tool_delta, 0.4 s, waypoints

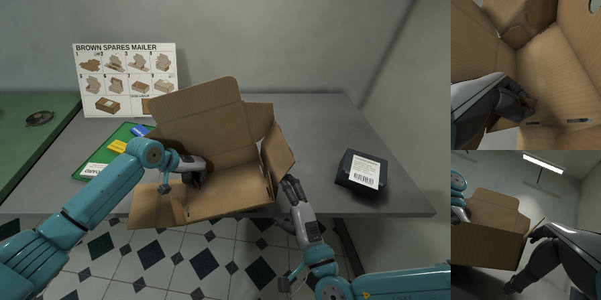R 134 483 310, -36 43 83, 7 -87 49, 96, tips 15 -12 123, 19 113 121, 4 106 125. L -90 553 411, 2 100 2, -82 3 -57, 0, tips 15 -36 124, 20 -50 123, 5 -50 123. Base. Head 0 45. Camera 1379, 0 70 71, 100 0 0

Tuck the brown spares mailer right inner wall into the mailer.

R507511526516505498499t500501501i508491504m500500500 L503506523496501501500t501487496i500504499m499501500 B500500500 E501500
